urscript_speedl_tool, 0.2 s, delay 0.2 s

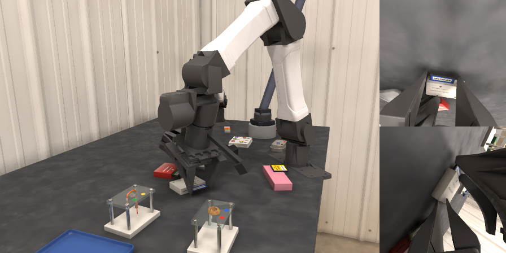R -15 284 704, -36 52 -78, 27 -74 -62, 13. L 19 287 641, -17 94 28, -84 1 -54, 53. Camera 303, -1 23 97, 100 2 0

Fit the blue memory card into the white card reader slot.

speedl(in_tool([0.003, -0.020, -0.025, 0.06, 0.02, -0.01]), a=5) # right
rq_move(197) # right
speedl(in_tool([0.039, 0.012, -0.141, -0.01, 0.00, -0.02]), a=5) # left
rq_move(77) # left
